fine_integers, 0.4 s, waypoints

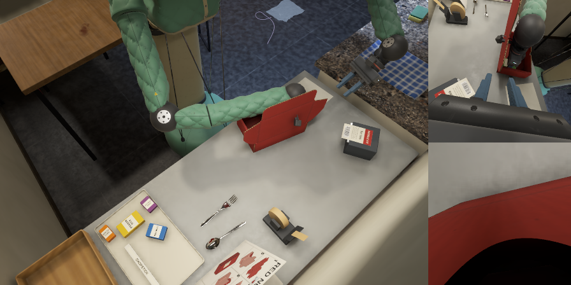R 715 117 22, 0 0 -100, -16 -99 0, 64. L 806 280 236, -13 -70 -71, -99 16 2, 35. Base. Camera 1205 -504 1151, -45 23 -86, 54 84 -5
71502,11652,2219,-31296,2498,-20,6448,80550,28020,23554,16000,-18618,6409,3457,0,0,0

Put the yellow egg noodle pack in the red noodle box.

70611,10119,11663,-31223,2630,-142,6448,80534,28001,23586,16007,-18629,6404,3457,1,-1,-2
